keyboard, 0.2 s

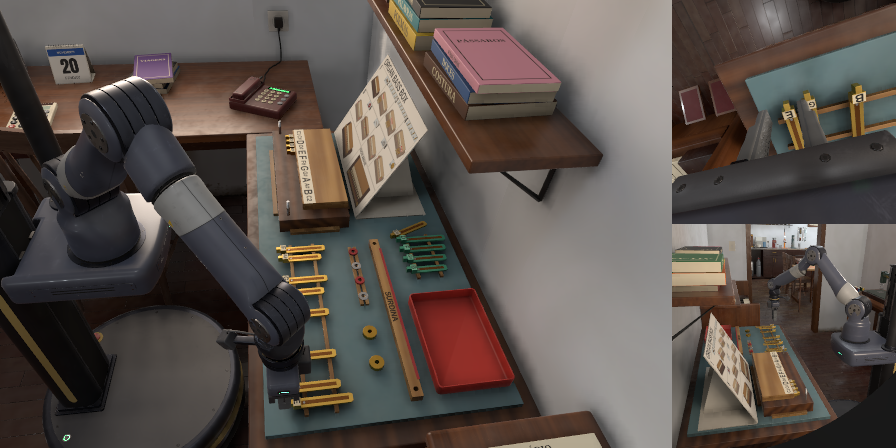R -59 751 383, -1 100 0, -14 0 99, 32. Base. Camera 830, 3 68 73, 100 -4 0

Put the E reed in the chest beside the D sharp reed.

> f12 x16
